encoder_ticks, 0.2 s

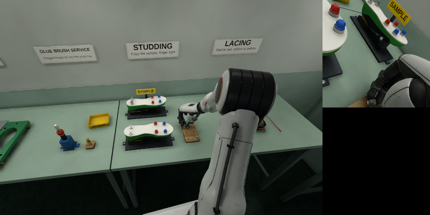R joints 28 28 109 48 41 -113, 619 -158 38, -1 0 -100, 89 46 -1, 11, tips 21 49 176, 34 82 178, 9 80 178, -14 57 94, -30 55 85. Torso joints 538. Base. Camera 23 137 761, 73 -17 -67, -22 -97 0
2363,2364,3288,2595,2509,767,11,21,49,176,34,82,178,9,80,178,-14,57,94,-30,55,85,538,0,0,2048

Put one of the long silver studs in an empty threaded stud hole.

2363,2364,3289,2594,2509,767,3,21,53,176,34,77,178,9,74,178,-14,57,93,-30,55,84,538,0,0,2048
